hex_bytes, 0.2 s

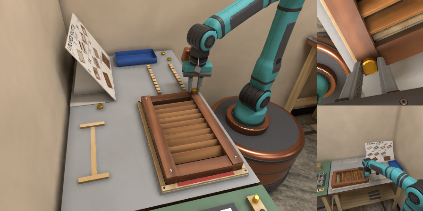R 158 538 797, -1 100 -1, -100 -1 -5, 25. Camera 607, 1 62 78, 100 -2 0

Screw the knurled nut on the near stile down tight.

800800800802801D2BFFF
